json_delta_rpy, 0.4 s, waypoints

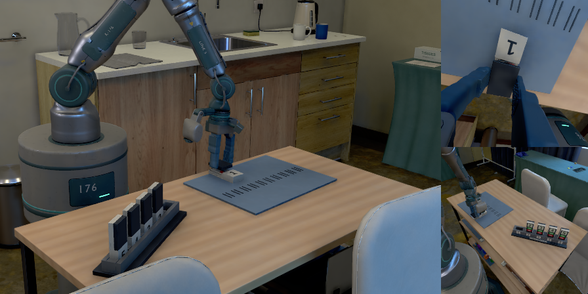R 292 360 49, 2 -9 -100, 19 -98 9, 45. Base. Camera 1773 -577 697, -80 51 -32, 53 84 2

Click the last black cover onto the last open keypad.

{"arm": {"position": {"x": 1.1, "y": 1.2, "z": -1.2}, "rotation": {"roll": 0.0, "pitch": 0.0, "yaw": -0.1}, "grip": 0.44}, "base": {"forward": 0.2, "left": -0.2, "turn_left": 0.0}}
